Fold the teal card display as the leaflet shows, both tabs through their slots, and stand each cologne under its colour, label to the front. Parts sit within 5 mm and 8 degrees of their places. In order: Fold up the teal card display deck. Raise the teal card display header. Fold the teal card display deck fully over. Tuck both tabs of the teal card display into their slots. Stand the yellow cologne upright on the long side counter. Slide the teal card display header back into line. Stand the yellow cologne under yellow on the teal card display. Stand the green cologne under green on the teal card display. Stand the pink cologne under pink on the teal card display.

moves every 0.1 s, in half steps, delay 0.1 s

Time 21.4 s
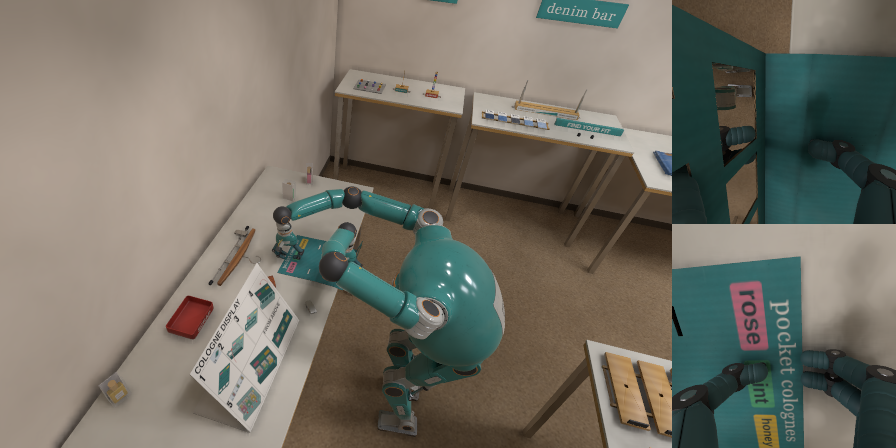C542 R467824557510599497405511528031t500476629i512524631m488524631e530762586 L524824539500600500404500528049t500532629i512465631m488465630e510739469

Rm500499500 Lt500498501i500505499m500505499
Ri500499500 L494508500501500504500
Rm500498500 L498502501503500516500
L500496500508500529500
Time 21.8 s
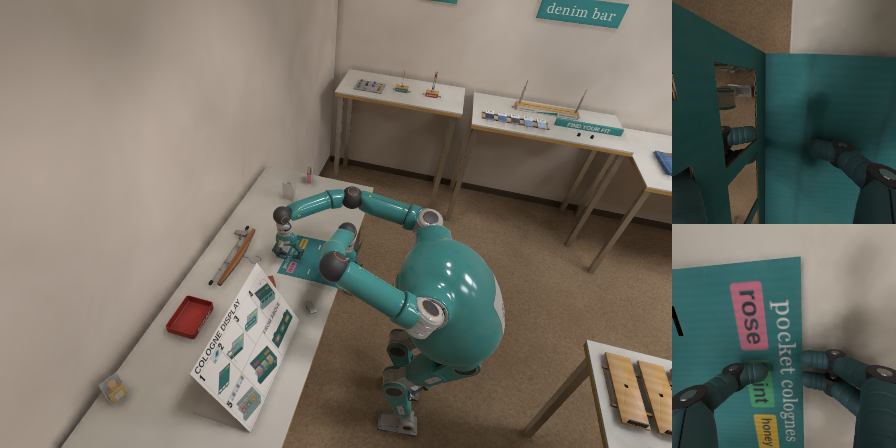C542 R467824557510599497405511528031t500476629i512524631m488524631e530763586 L524824539500600501404500529047t500531630i512467630m488467630e510739469

L500492500510500537500t500502499i500502500m500502500
L499494498510500537500i500503500
L499498498508500529500t500502500m500503501e528464520
hold
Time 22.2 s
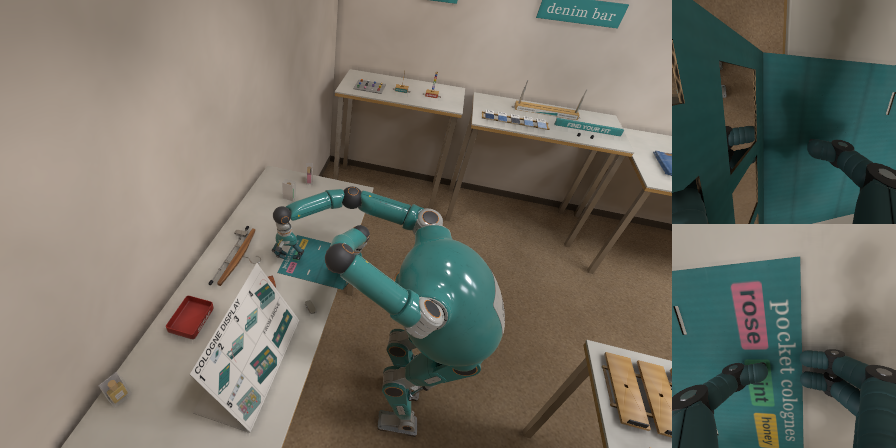C542 R467824557510599497405511528031t500476629i512523631m488523631e530763586 L524822539477597507407476528047t500532629i512467630m488467630e515731472

Li500503500
R498500501500500500500m500498499 L498500501m500503500
hold
hold
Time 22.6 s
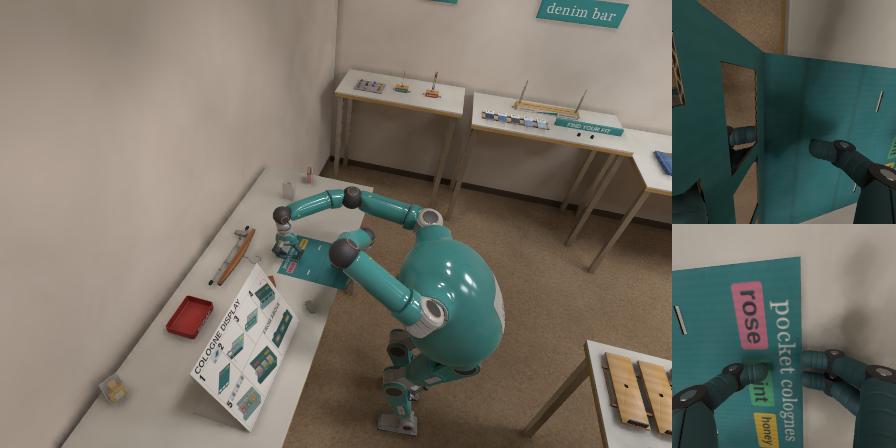C542 R466824557510599497405511528031t500476629i512523631m488523631e530762586 L525822539471595509409470527047t500533630i512469631m488469631e517728473

Ri500499500 Li500502500
hold
R501502497
R504504499 L497500499503500508500m500501499
R504506499499500498500i500499499 L497502499505500515500
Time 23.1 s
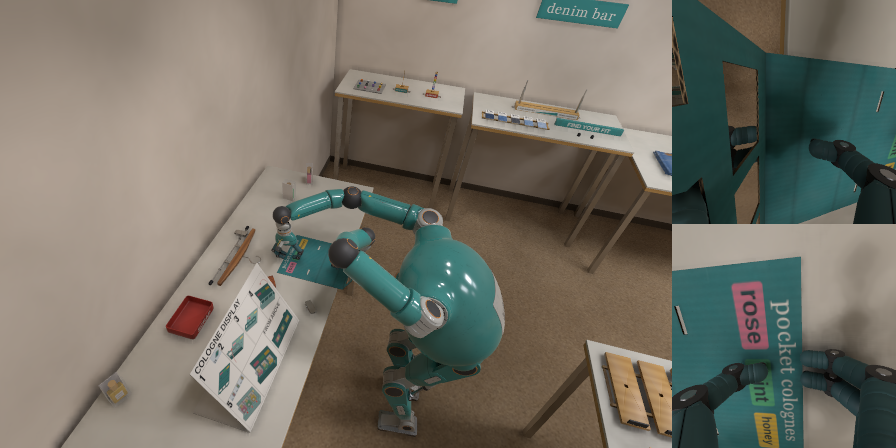C542 R466824557510599497405511528031t500476629i512523631m488524631e530762586 L525822539470595509409469527046t500533630i512469631m488469631e517728473

R506506498m500497499 L496506499506500517500
Ri500498499m500497499 L494510502
Rm500496499 L494510500496500495500i500501500
L492510503492500477500
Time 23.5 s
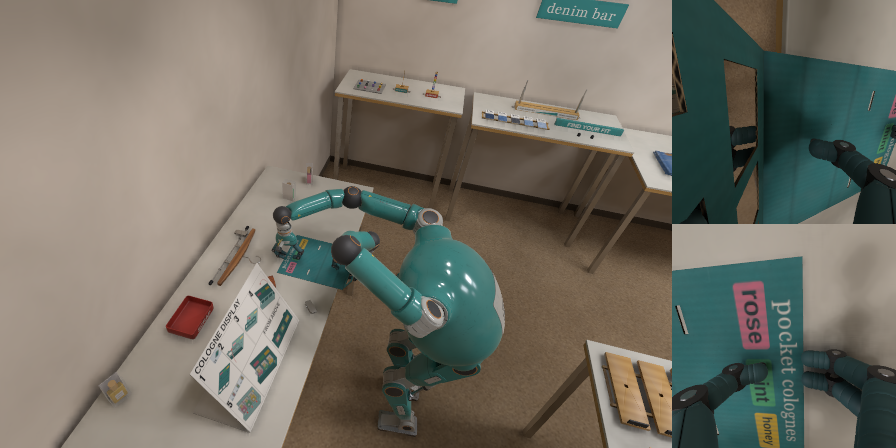C542 R467824557510599497405511528032t500476629i512524631m488524631e530762587 L524823539463592511412461527046t500533630i512470631m488470630e519727475

Ri500497500 L492510503491498467500
Ri500496500m500495499 L494508502490498463500
L497504503493500473500
L497502503i500500499m500500501
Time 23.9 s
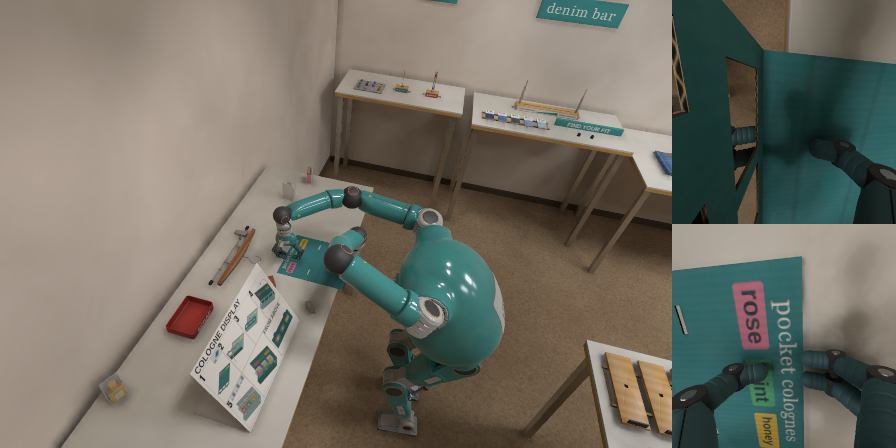C542 R466824557510599497405511528031t500476629i512524631m488524631e530762587 L524825539485599504405484528046t500533630i512470631m488470630e514733471

Rm500495499 Lm500499500
hold
Li500500499
Li500501500m500501500
L498502501499500498500i500501500
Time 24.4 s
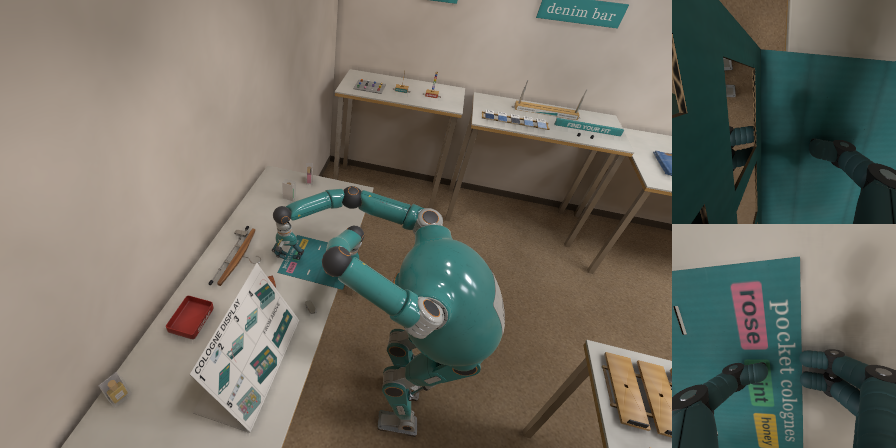C542 R467824557510599497405511528030t500476629i512523631m488523631e530762587 L524825539487599504405487528047t500533630i512468630m488468630e513735471

R501506497500498500500 L498498501495500487500
R496506495501498504500 L496494501491500474500
R494506496504500511500 L497492503491500467500
R497506497505500520500i500499500 L495492504491500467500
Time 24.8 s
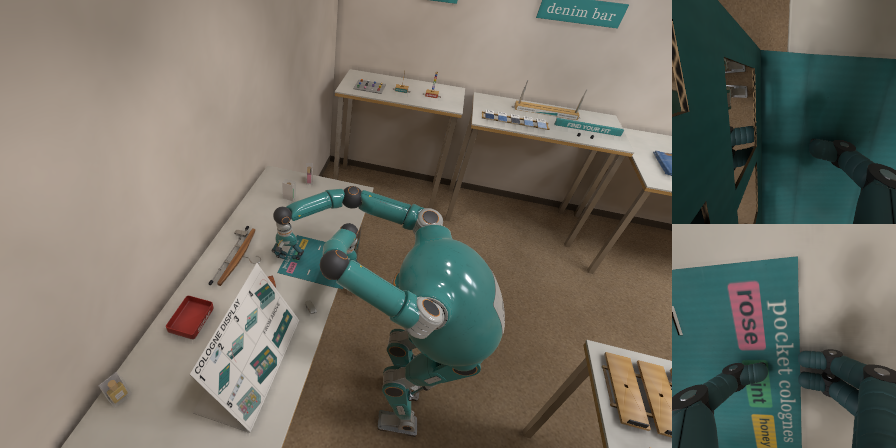C542 R466824557508600498404508528028t500476629i512521630m488521630e530762587 L524824539500600500404500529047t500533630i512468631m488468631e511738470

R500506500503500516500m500499500 L495490504492500471500m500501500
R500506500503500508500i500501500 L493490504492500471500
Ri500501500m500499499 L491490503493500473500
R498506501i500502500m500499499 L489490504492500475500
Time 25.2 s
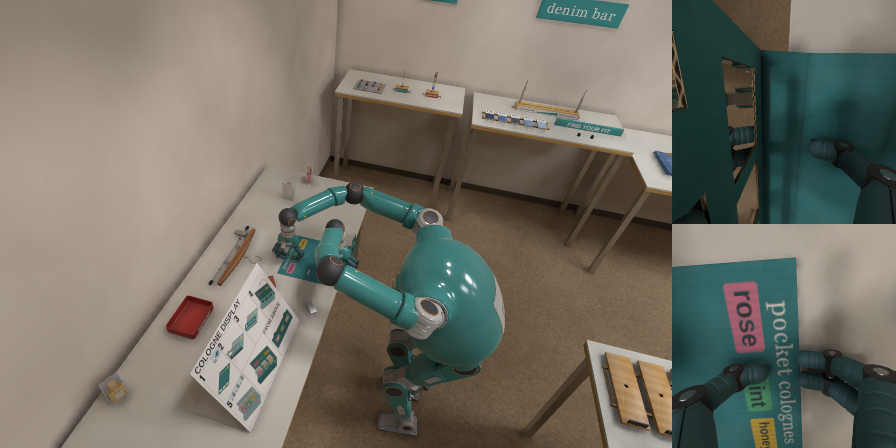C542 R465824557499600501404499528028t500477628i512521630m488521631e532761591 L523822539522597494407522528047t500532629i512468631m488468631e508745469

Rt500499502m500500499 L487490506492500477500i500502500m500502499
L485490505492500477500
Rt500498503 L481488506496500489500
L477484506501500504500i500503499m500503499
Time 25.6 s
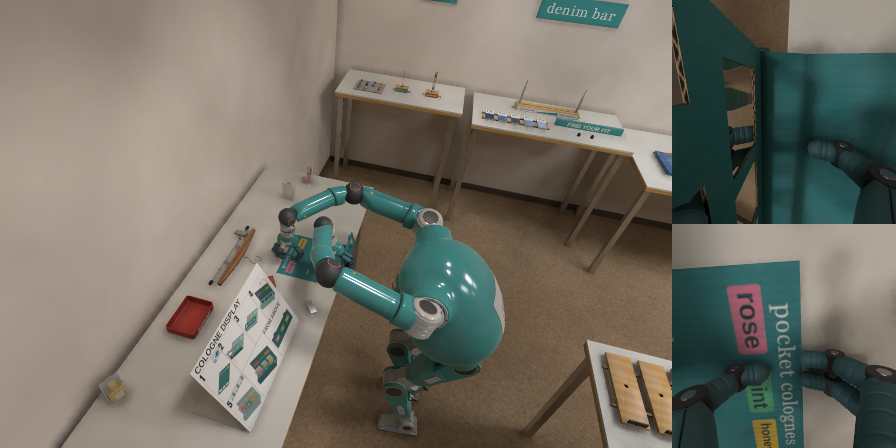C542 R465824557499600500404498528029t500477628i512523631m488523631e532761591 L521820540537592489411538526047t500532629i512467631m488467631e507751472

L473480507506500517500i500505499
L471480508508500525500i500506498m500506498e508462493
Rt500496503 L471484508507500525500i500507498m500507498e510462492
L473488507506498523500i500508498m500507498e509468497
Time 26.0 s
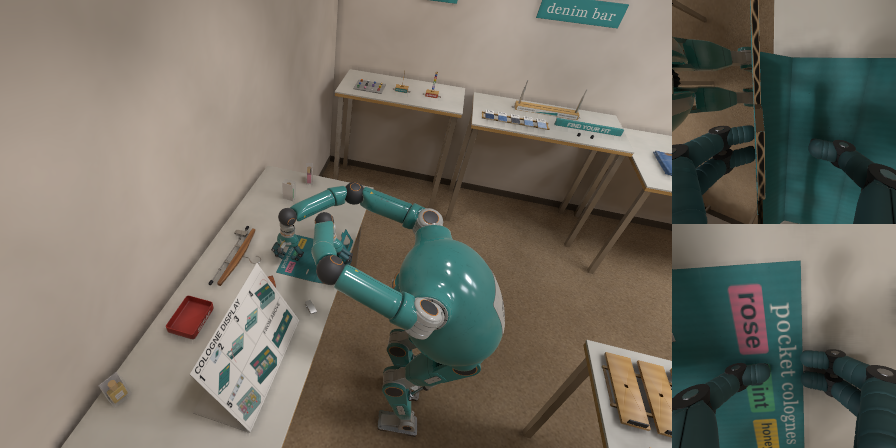C542 R465824557499600500404499528029t500478629i512524631m488524631e532761591 L517816541524597493408526528049t500533630i512466631m488466631e508747472

Rt500495503i500499500m500497499 L479490505506498519500m500506498
Rt500495503 L485494505505500515500m500505499
L498500501505500515500m500504499
Ri500499500m500497499 L511504496507500521500
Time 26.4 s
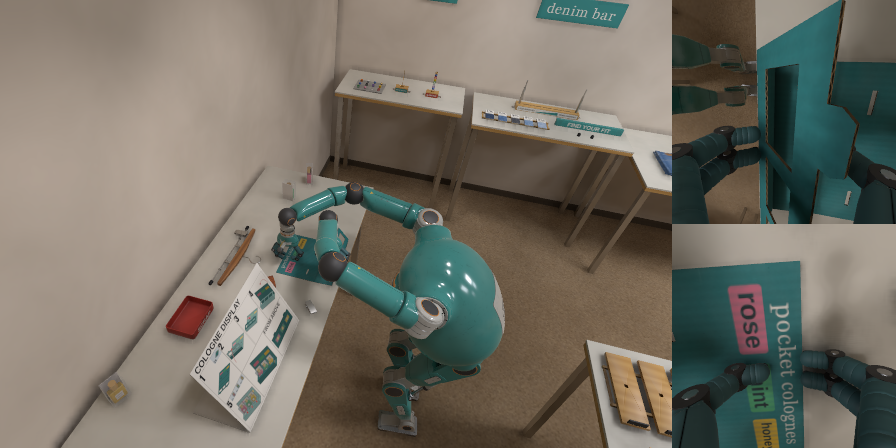C542 R465824557499600500404499528029t500477629i512523631m488523631e532761591 L513814542512599496405512529045t500533630i512470630m488470630e510741471

Rt500494504m500497499 L520502491507500525500m500502500
L522498490507500525500
Rm500497499 L525496492508500525500i500501500m500500501
Rt500494503 L526494491508500523500
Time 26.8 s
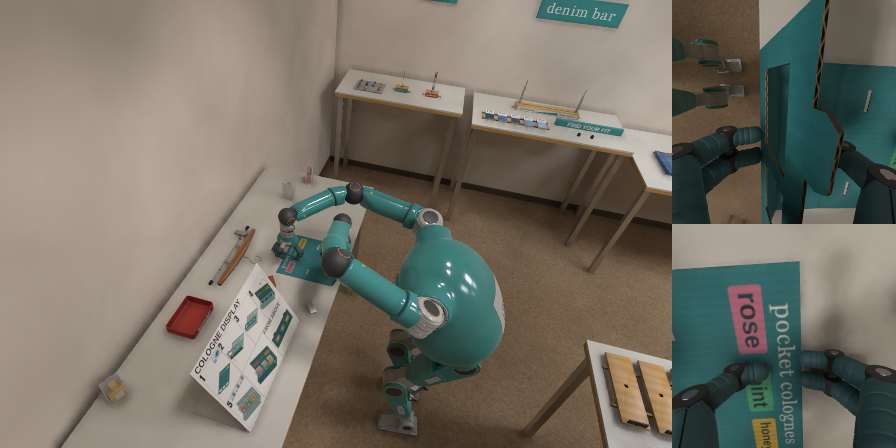C542 R465824557499600500404499528029t500477629i512523631m488523631e532760591 L517814541494600502404494529044t500533630i512472630m488472630e512734468

L530490490506500523500i500499500m500499500
Rm500499500 L532488489506500523500i500498500m500498500
Rm500501501 L530476490507500525500
Rm500502501 L525460492507500525500i500498501e532456500
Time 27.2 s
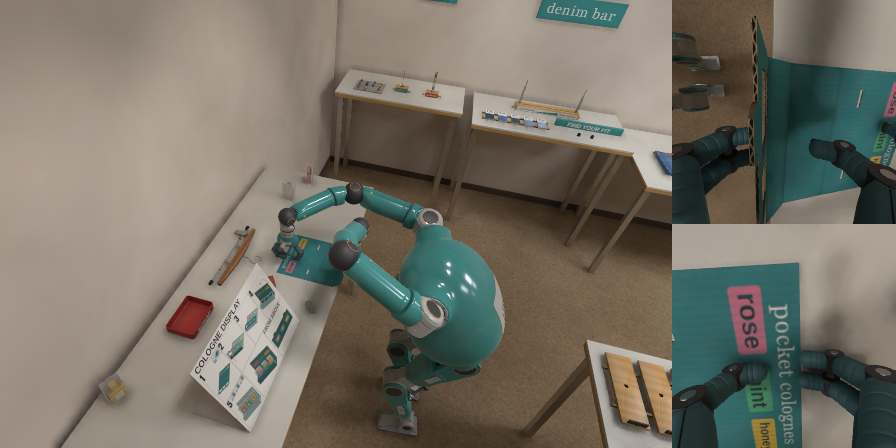C542 R465824557499600500404499528029t500475630i512523631m488521630e532760591 L523812539476597507407475528045t500533630i512471630m488471630e517726468

L527450493507500527500e522468497
Rt500496503 L530448490507500527500m500499500e512484498
L542462488505500520500i500499500e502500506
Rm500501500 L554482484503500509500e494514515
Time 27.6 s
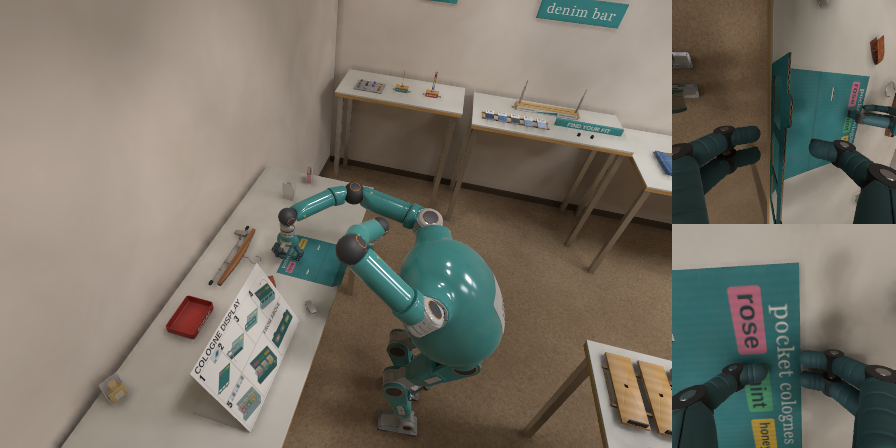C542 R465824557499600500404499528030t500475630i512523631m488522631e532760591 L529801537457589513414455526046t500533630i512469631m488470630e522719468

L557500483501500504500e491524522
Rm500501500 L554510484e498518526
Rt500497503 L540518488
L523520492
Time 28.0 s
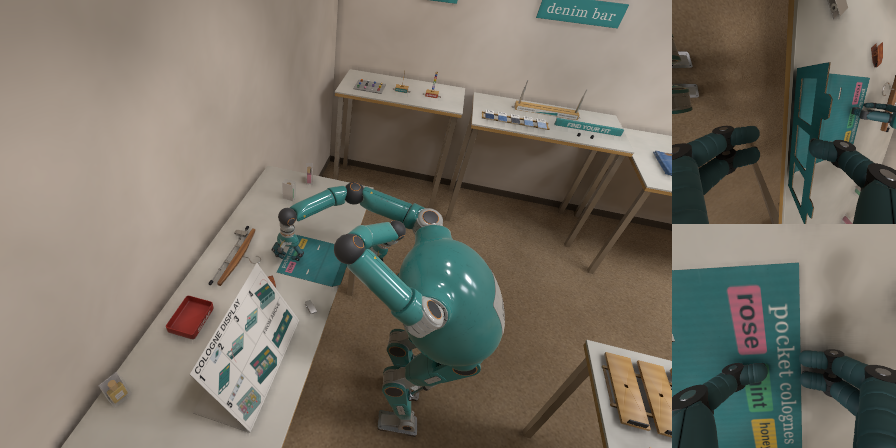C542 R465824557499600500404499528030t500475630i512523631m488523631e532760591 L541801534455588514415453525047t500533630i512469631m488469630e521722472

L509514497
L502506499
hold
hold
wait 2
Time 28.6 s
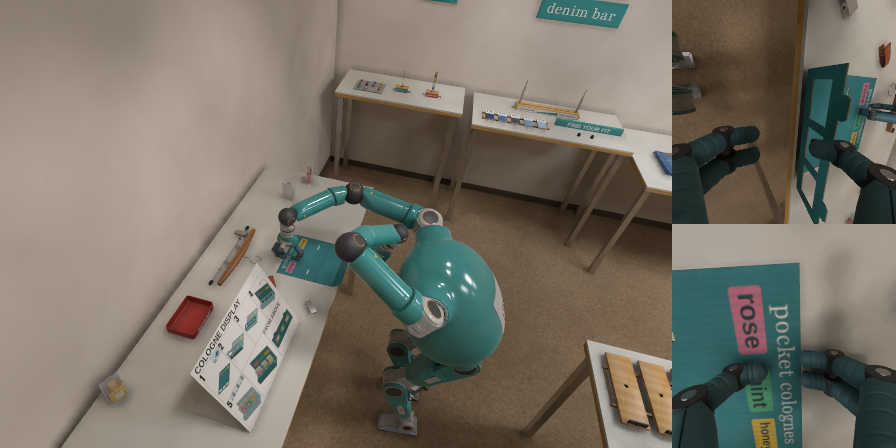C542 R465824557499600500404499528030t500476630i512523631m488523631e532760591 L544803533455588514415453525047t500533630i512469631m488469630e522723475

L495512504
L490522508
Rt500497502 L484518508
L474510509
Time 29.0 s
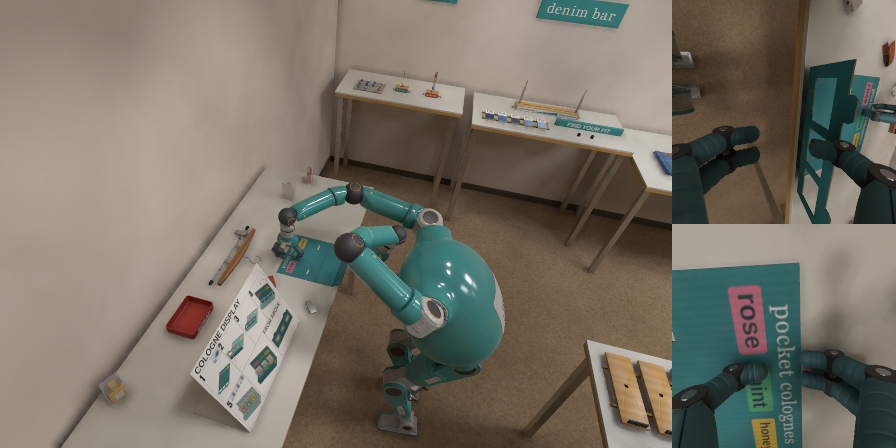C542 R465824557499600500404499528030t500476630i512523631m488523631e532760591 L542806534455588513415453525047t500533630i512469631m488469630e521724476

L452500514
L437492519
L435494520t500499500
L444500517e488508483
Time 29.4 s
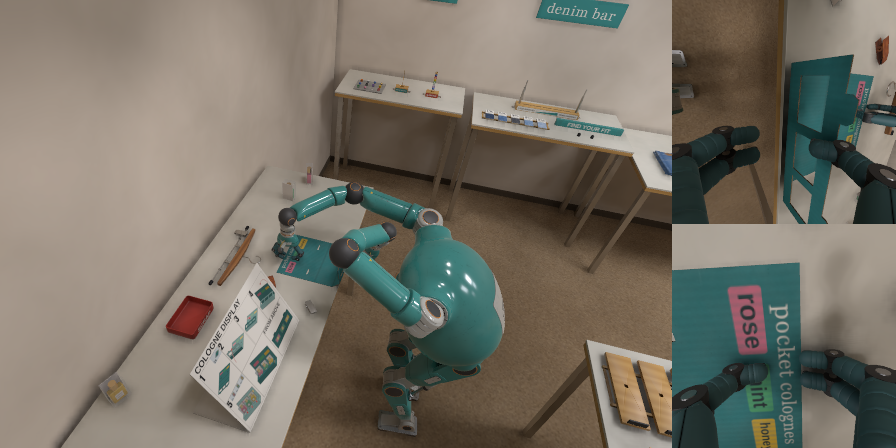C542 R465824557499600500404499528030t500476630i512523631m488523631e532760591 L531806537455588513415453525047t500533630i512469631m488469630e518727472

L452516514
L458528514
L463530510
L470522510
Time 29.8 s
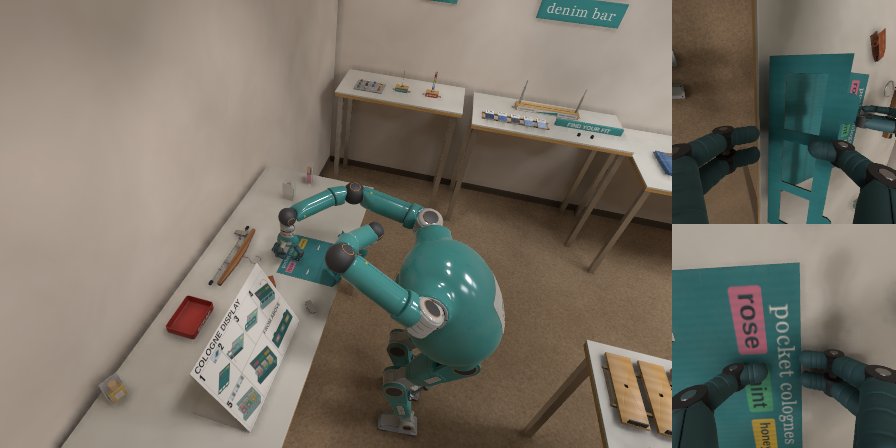C542 R465824557499600500404499528030t500476629i512523631m488523631e532760591 L521809540455588513415453525046t500532630i512469631m488469630e515731470

L475518508499500496500
L481518506497500492500
L485516505499500490500
L489514504499500490500t500501500
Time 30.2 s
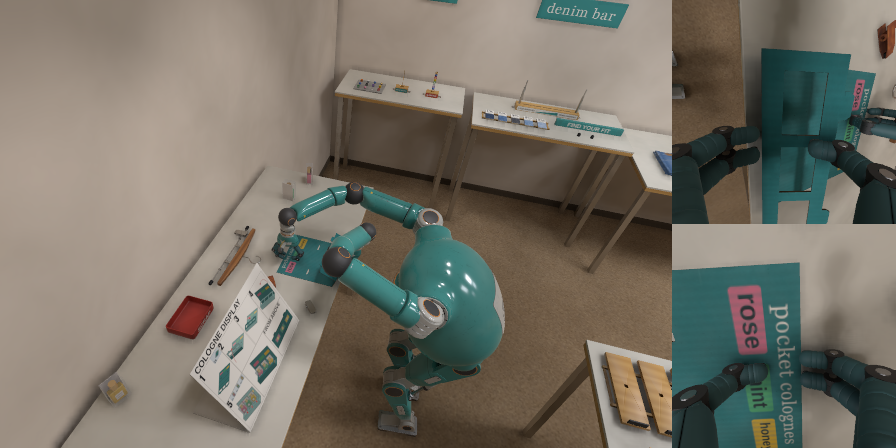C542 R465824557499600500404499528030t500476629i512523631m488523631e532760591 L516813541458590512414456525046t500532629i512469631m488469630e512735470

L492510503497500491500
L496506501497500492500
L498504501498500494500
Rt500498503
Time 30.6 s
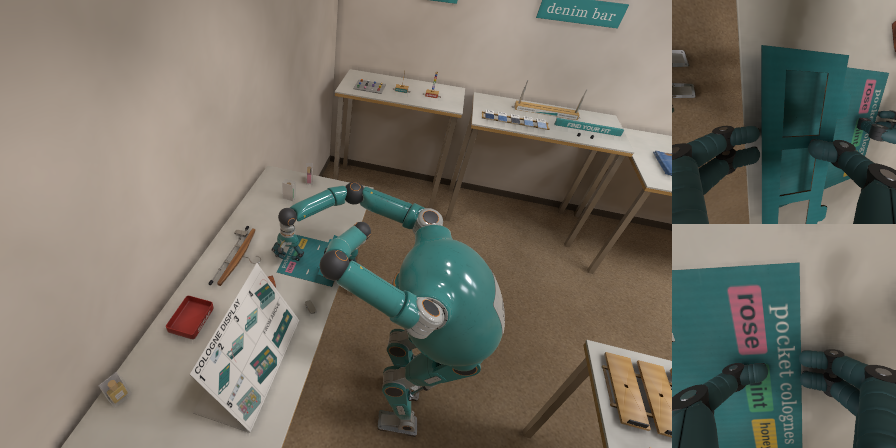C542 R465824557499600500404499528030t500476629i512523631m488523631e532760591 L515815542463592511411462526046t500532629i512469631m488469630e511737469

hold
Rt500498502 Lt500500501
hold
hold
L496510501498500494500t500500501
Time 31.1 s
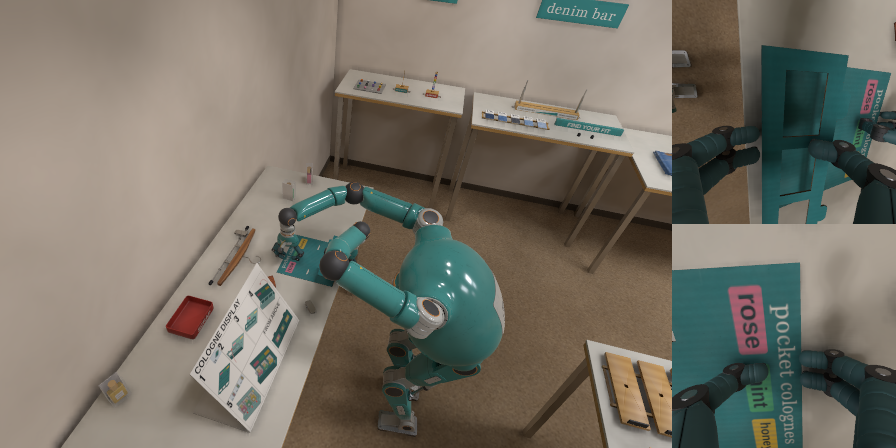C542 R465824557499600500404499528030t500476630i512523631m488523631e532760591 L515815542464593510411463526046t500532629i512469631m488469630e511738469

L492518503497500486500
L492522503496500482500
L495520504495500485500
L501518502495500485500
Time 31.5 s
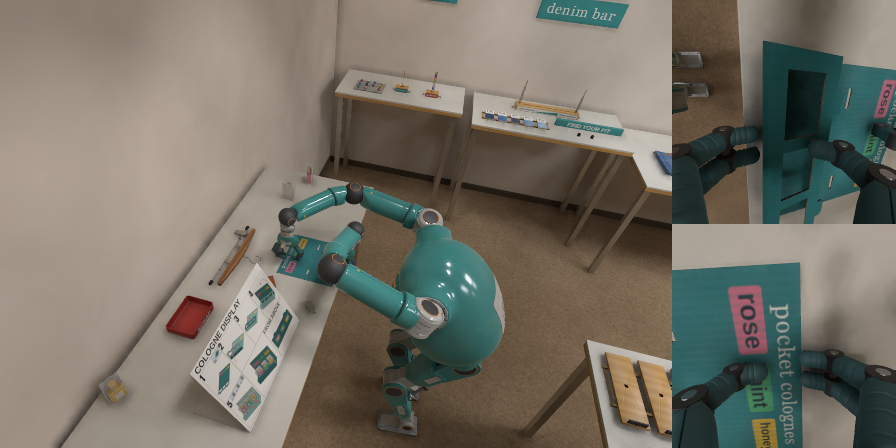C542 R465824557499600500404499528030t500476629i512523631m488523631e532760591 L514818542473596508408472527046t500532629i512469631m488469630e509741468

L503516501497500484500t500501501
L502514499497500484500
L502512499495500487500e498506501
L498510501e499506503
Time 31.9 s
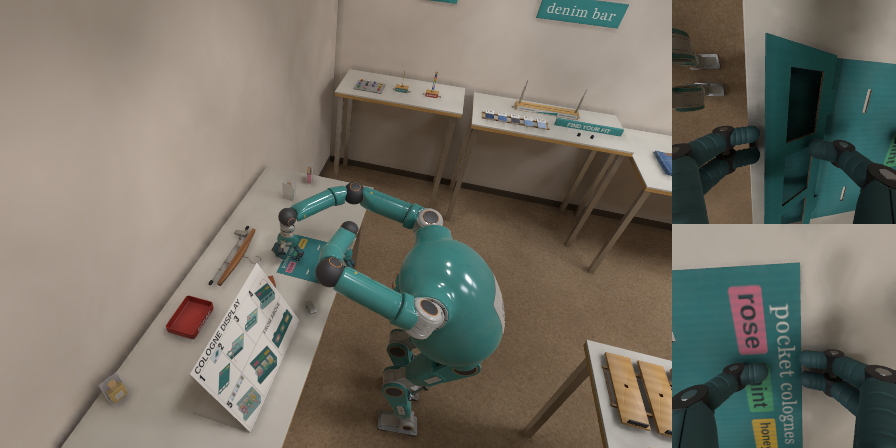C542 R465824557499600500404499528030t500476629i512523631m488523631e532760591 L515821542483598505405482528046t500532629i512469631m488469630e508745468

L494508502499500496500t500500501e499506503
L489508504499500496500
L484508503
Rt500497502 L488506502t500500501
